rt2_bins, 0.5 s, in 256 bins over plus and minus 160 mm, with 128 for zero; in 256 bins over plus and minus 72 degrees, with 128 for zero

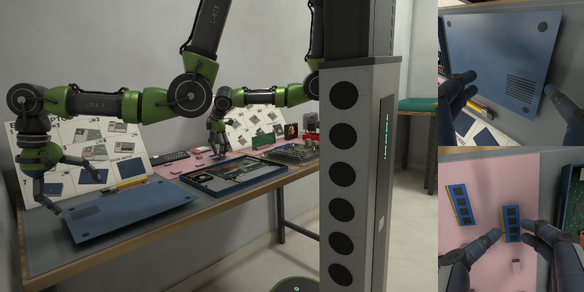R 458 -51 39, 0 0 -100, -99 17 0, 27, tips 0 -23 145, 12 22 147, -12 21 147. L 366 556 98, -9 -47 -88, 15 87 -48, 96, tips 0 57 145, 12 -56 146, -12 -55 146. Base. Camera -351 770 343, 68 -69 -24, -73 -68 -9

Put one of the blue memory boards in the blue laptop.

0 128 128 123 128 128 128 203 128 130 128 128 126 128 128 126 128 128 128 128 128 128 128 61 128 128 128 128 128 128 128 128 128 128 128 128
